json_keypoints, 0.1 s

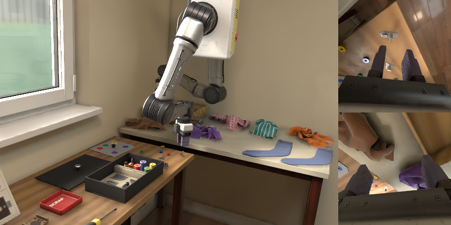R 291 -313 198, 0 0 -100, -62 -78 -1, 94. L 102 12 76, -1 0 -100, -59 81 0, 33. Base. Camera -171 1535 638, 22 -94 -26, -97 -24 6
{"right": {"points": [290.4, -313.1, 317.7, 326.4, -268.0, 198.1, 255.5, -357.3, 197.4]}, "left": {"points": [103.1, 12.1, 196.1, 86.7, 33.3, 76.3, 117.9, -9.0, 76.0]}, "base": [0.0, 0.0, 0.000]}

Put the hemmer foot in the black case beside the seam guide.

{"right": {"points": [290.3, -313.0, 317.2, 326.3, -267.8, 197.6, 255.4, -357.1, 196.9]}, "left": {"points": [96.3, -2.9, 174.8, 80.4, 17.9, 54.8, 111.8, -24.3, 54.8]}, "base": [0.1, 0.0, 0.000]}
